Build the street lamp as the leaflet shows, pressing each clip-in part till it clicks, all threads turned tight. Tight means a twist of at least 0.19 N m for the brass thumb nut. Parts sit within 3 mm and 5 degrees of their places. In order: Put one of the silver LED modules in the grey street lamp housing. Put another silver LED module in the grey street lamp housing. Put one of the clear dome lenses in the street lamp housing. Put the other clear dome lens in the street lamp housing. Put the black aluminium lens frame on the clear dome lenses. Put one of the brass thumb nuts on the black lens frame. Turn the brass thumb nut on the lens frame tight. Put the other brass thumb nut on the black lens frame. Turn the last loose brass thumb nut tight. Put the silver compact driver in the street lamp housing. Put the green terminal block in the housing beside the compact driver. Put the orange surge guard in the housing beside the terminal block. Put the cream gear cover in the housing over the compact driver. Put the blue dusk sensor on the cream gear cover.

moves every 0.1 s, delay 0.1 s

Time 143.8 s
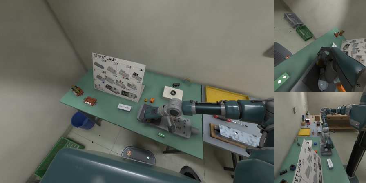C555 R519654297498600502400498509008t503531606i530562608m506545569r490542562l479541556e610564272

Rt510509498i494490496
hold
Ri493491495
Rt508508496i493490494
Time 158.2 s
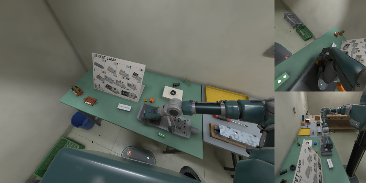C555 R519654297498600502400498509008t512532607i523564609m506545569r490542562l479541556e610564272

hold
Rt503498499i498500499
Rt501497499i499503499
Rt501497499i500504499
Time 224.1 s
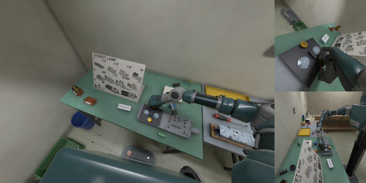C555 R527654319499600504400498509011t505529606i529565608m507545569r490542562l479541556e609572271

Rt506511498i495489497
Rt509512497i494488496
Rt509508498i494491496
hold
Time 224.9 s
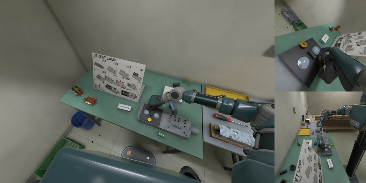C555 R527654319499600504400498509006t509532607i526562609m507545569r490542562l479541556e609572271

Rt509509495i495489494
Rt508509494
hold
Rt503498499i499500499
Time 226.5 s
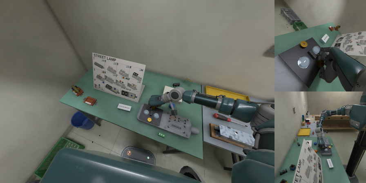C555 R527654319499600504400498509003t506534607i529560609m507545569r490542562l479541556e609572271

Rt509507496i493491495
Rt510507495i493492494
Rt510508495i494491494
Rt510509494
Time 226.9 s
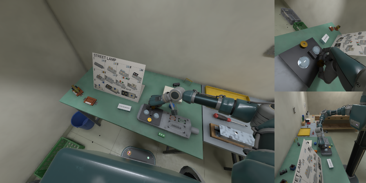C555 R528654319499600504400498509007t511533607i524563609m507545569r490542562l479541556e609572271

Rt509509495i497489495
hold
Rt503498499i497499499
Rt502497499i499502499
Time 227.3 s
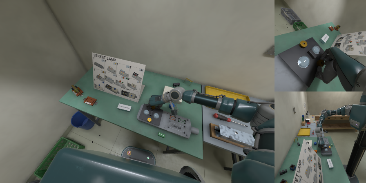C555 R527654319499600504400498509010t517530607i518565609m507545569r490542562l479541556e609572270

Rt501496499i499504499
Rt498498500i502503500
Rt492500500i507500500
Rt487502501i512497500
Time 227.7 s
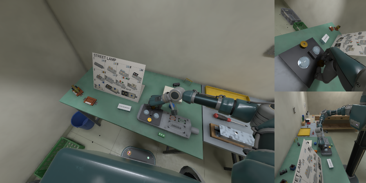C555 R527654319499600504400498509015t517527606i518568609m507545569r490542562l479541556e609572271

Rt487503500i512495500
Rt492505500i506494499
Rt501508499i499491498
Rt507512497i494488496
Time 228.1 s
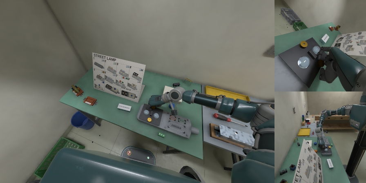C555 R527654319499600504400498509008t503531607i531562608m507545569r490542562l479541556e609572271

Rt508512496i493489495
Rt508508498i494491496
Rt509507497
Rt510507497i494491495
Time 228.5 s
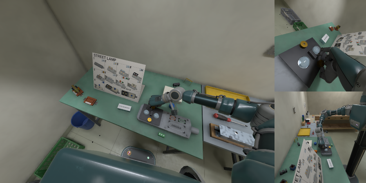C555 R527654319499600504400498509003t506534607i528560609m507545569r490542562l479541556e609572271

Rt510507495
Rt510508495i494491494
Rt510508494i495491494
Rt510509494i495490494
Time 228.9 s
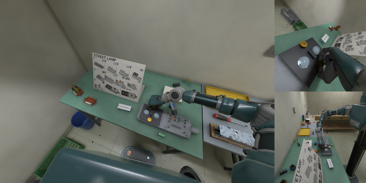C555 R527654319499600504400498509007t511532607i524563609m507545569r490542562l479541556e609572271

Rt508509495
hold
Rt502497499i499501499
Rt501496499i499504499
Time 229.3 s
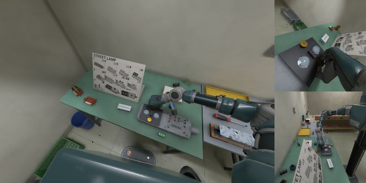C555 R527654319499600504400498509010t517530607i518565609m507545569r490542562l479541556e609572270

Rt500497500i500504500
Rt495498500i505502500
Rt489501500i511498500
Rt486503500i513495500
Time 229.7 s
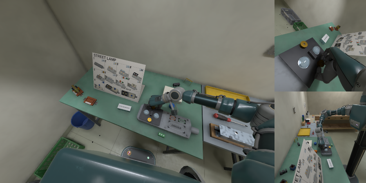C555 R527654319499600504400498509015t515527607i520568609m507545569r490542562l479541556e609572271

Rt489504500i508494500
Rt497507500i501492499
Rt505511498i495490496
Rt508513497i493488495
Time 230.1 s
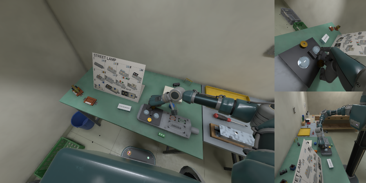C555 R527654319499600504400498509006t504532607i530561608m507545569r490542562l479541556e609572271

Rt509508498i494491496
Rt509507497
Ri495491495
Rt510507496i495491495
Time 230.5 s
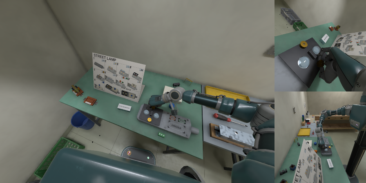C555 R527654319499600504400498509005t507533607i527561609m507545569r490542562l479541556e609572271

Ri494491494
Rt510508495i494491494
Rt510509494i495490494
hold
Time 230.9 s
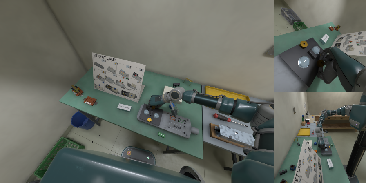C555 R528654319499600504400498509008t513532607i521564609m507545569r490542562l479541556e609572271

Rt507510495
Rt503498499i499500499
Rt502496499i499503499
Ri499504499
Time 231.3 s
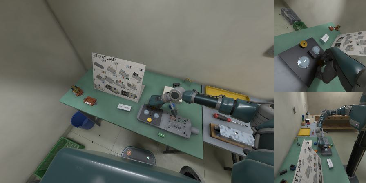C555 R527654319499600504400498509011t518529607i518565609m507545569r490542562l479541556e609572270

Rt497498500i503502500
Rt491500500i508500500
Rt486502500i512496500
Rt487503500i511495500
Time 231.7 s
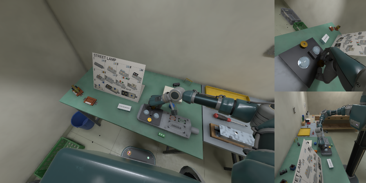C555 R527654319499600504400498509015t512527606i523568609m507545569r490542562l479541556e609572271

Rt494505500i505493499
Rt503509499i498491498
Rt508513498i493488496
Rt509509498i493490496
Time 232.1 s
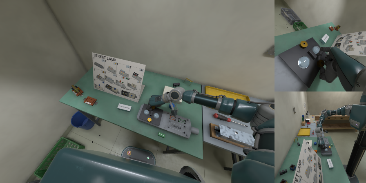C555 R527654319499600504400498509004t505533606i529560608m507545569r490542562l479541556e609572271

hold
Rt509507497
Rt509507496i495491494
Rt510508495i495491494
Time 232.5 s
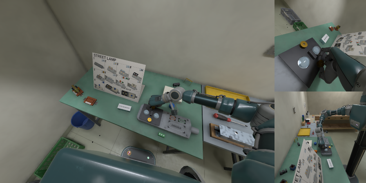C555 R527654319499600504400498509005t508533607i527561609m507545569r490542562l479541556e609572271

Rt510508495i494491494
Rt510508495i494490494
Rt509509495
Rt508509495i498488494
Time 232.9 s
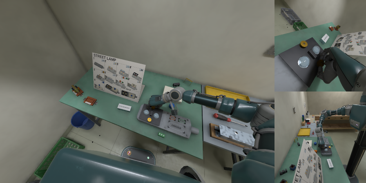C555 R528654319499600504400498509008t514532607i520565609m507545569r490542562l479541556e609572271

Rt504498500i499499499
Rt502497500i499502499
Rt501496499i500504499
Rt498497499i501503499
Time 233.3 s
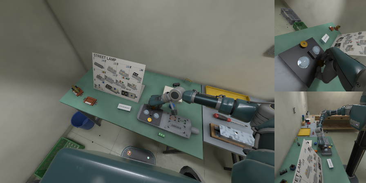C555 R527654319499600504400498509012t518528607i517566609m507545569r490542562l479541556e609572271

Rt493499500i506501500
Rt488501500i511497500
Rt486504500i512495500
Rt491505500i507494500
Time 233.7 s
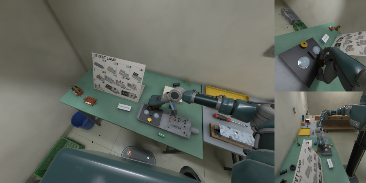C555 R527654319499600504400498509014t509527607i526567609m507545569r490542562l479541556e609572271

Rt499508499i500492498
Rt506511498i495489496
Rt509512497i494488495
Rt509508498i494491496
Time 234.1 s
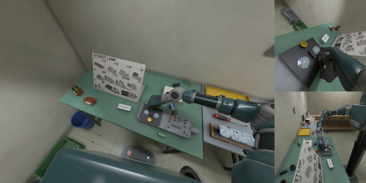C555 R527654319499600504400498509004t505534606i529560608m507545569r490542562l479541556e609572271

Rt509507497
Rt509507496i493491494
Rt510508495i494491494
Ri494491494
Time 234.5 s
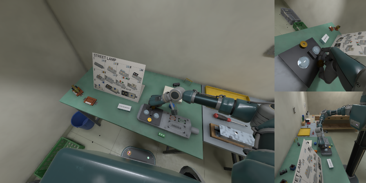C555 R527654319499600504400498509005t508533607i527561609m507545569r490542562l479541556e609572271

Rt510508495i494490494
Rt509508495i495489494
Rt509509495
Ri500488494
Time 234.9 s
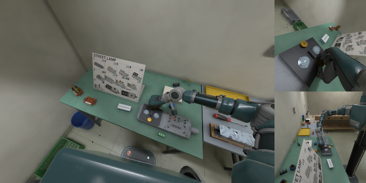C555 R528654319499600504400498509009t514531607i518565610m507545569r490542562l479541556e609572271

Rt503497500i500500499
Rt502496499i500503499
Rt500497500i500504499
Rt495498500i504502500
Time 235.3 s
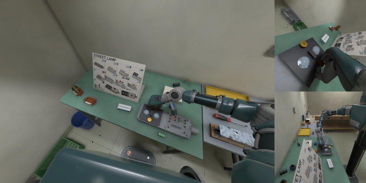C555 R527654319499600504400498509014t519527607i517566609m507545569r490542562l479541556e609572271

Rt489501500i509499500
Rt486502500i513496500
Rt489504500i510495500
Rt496506500i503493499
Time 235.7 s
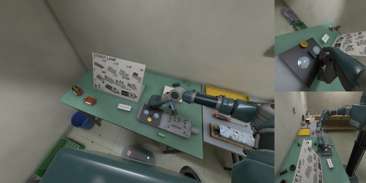C555 R527654319499600504400498509013t506528607i528566609m507545569r490542562l479541556e609572271

Rt504510498i496490497
Rt508513497i493488495
Rt509509498
hold
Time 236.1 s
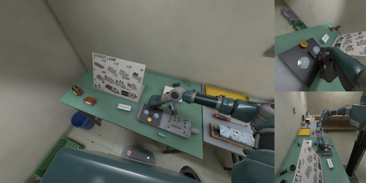C555 R527654319499600504400498509004t505534607i529560608m507545569r490542562l479541556e609572271

Rt509507497i494491495
Rt509507495i493491494
Rt510508495i493491494
Rt510509495i494490494
